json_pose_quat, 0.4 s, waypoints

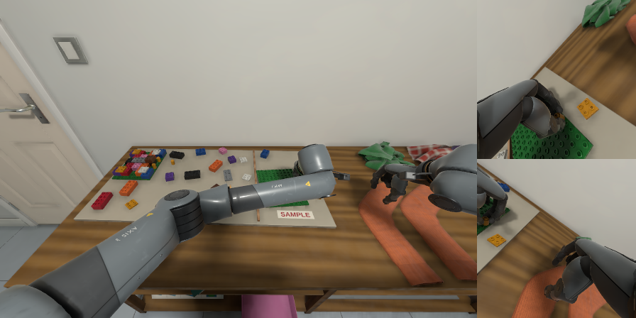R 508 -426 107, 1 0 -100, 99 -12 0, 26, tips 17 17 124, 26 75 124, 6 44 75, -13 40 67. L 588 -212 44, 0 2 -100, -97 23 1, 8, tips 17 -33 123, 25 -58 124, 6 -56 124, -14 -43 57. Base. Head 3 38. Camera 136 4 506, 79 4 -61, 5 -100 0
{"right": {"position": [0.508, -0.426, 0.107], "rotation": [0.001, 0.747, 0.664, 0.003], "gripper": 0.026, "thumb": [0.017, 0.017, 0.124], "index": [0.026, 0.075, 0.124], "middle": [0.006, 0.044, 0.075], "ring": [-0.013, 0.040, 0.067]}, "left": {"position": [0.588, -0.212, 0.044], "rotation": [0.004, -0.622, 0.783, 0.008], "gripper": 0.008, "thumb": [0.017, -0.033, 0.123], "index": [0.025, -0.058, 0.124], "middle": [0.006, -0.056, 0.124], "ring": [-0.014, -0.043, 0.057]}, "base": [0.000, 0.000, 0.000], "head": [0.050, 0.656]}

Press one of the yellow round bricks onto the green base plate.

{"right": {"position": [0.509, -0.426, 0.106], "gripper": 0.027, "index": [0.026, 0.076, 0.125]}, "left": {"position": [0.588, -0.213, 0.042], "gripper": 0.000, "thumb": [0.018, -0.041, 0.121], "index": [0.025, -0.054, 0.123], "middle": [0.006, -0.052, 0.123], "ring": [-0.013, -0.043, 0.056]}}
